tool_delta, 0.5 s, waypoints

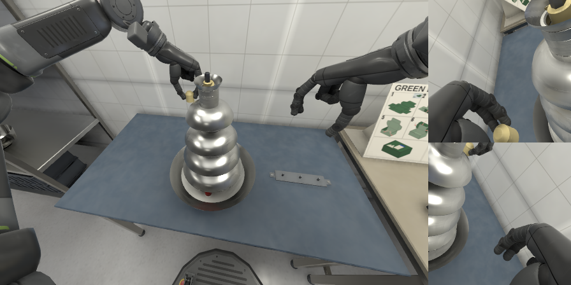R 204 190 240, 0 100 1, -44 -1 90, 65, tips 15 6 124, 24 86 126, 6 86 126, -10 41 66, -22 39 59. L -80 218 407, 0 100 0, -94 0 -35, 18, tips 15 -28 124, 24 -61 125, 6 -62 125, -10 -42 56, -22 -42 51. Base. Head 10 39. Camera 561, -2 73 68, 100 2 0

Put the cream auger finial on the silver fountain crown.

R427441572501500520501t500500500i500500500m500500500r500500499l501500500 L578487372500501500485t501489497i499506498m500505498r500500500l500500500 B500500500
